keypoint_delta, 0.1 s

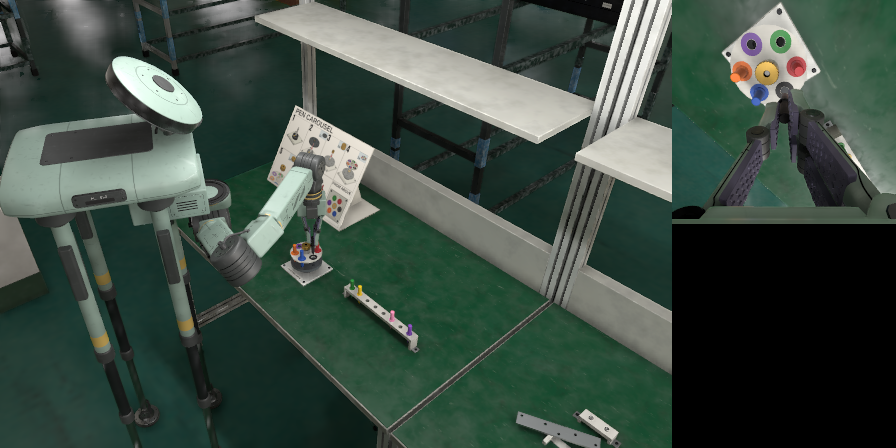R -71 1064 1356, 0 100 0, 100 0 9, 8. Base. Camera 2013, 0 60 80, 100 0 0

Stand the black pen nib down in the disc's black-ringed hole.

R501515502504500500496500500 B500500500
